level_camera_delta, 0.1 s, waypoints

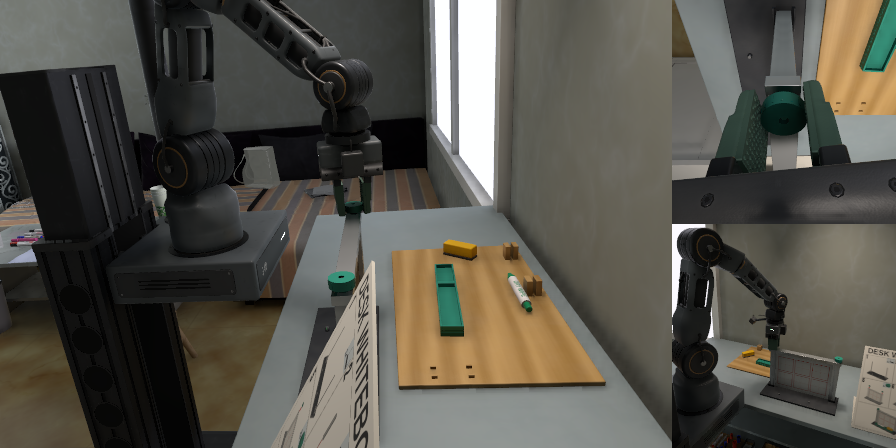R 7 237 771, 0 100 0, 100 0 9, 29. Base. Camera 446, -3 33 94, 100 9 0

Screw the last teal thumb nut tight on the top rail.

R500499501500580500497 B500500500
